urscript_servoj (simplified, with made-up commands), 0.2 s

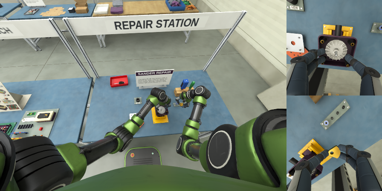R joints 28 4 105 39 -101 107, 471 -355 173, -1 -2 -100, -56 -83 2, 21, tips 0 -21 145, 12 18 146, -12 17 146. L joints -43 20 81 27 -75 133, 456 -187 158, 0 5 -100, 1 -100 -5, 49, tips 0 36 145, 12 -31 147, -12 -30 146. Torso joints 813. Base. Head -4 58. Camera 103 -8 944, 53 -3 -85, -7 -100 0
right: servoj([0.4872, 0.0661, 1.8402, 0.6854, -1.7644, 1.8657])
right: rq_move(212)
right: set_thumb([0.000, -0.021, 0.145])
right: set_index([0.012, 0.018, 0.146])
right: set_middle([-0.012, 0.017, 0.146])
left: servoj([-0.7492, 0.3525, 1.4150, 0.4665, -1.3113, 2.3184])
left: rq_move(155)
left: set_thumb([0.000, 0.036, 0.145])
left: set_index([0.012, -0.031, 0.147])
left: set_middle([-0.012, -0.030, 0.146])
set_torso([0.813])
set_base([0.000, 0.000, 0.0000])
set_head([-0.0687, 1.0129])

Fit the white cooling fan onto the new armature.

right: servoj([0.4850, 0.0644, 1.8440, 0.6844, -1.7644, 1.8680])
right: rq_move(242)
right: set_thumb([0.000, -0.005, 0.139])
right: set_index([0.012, 0.001, 0.140])
right: set_middle([-0.012, 0.005, 0.141])
left: servoj([-0.6733, 0.2463, 1.6093, 0.4985, -1.4148, 2.2965])
left: rq_move(68)
left: set_thumb([0.000, 0.058, 0.145])
left: set_index([0.012, -0.056, 0.147])
left: set_middle([-0.012, -0.057, 0.146])
set_base([0.000, 0.000, 0.0001])
set_head([-0.0697, 1.0133])
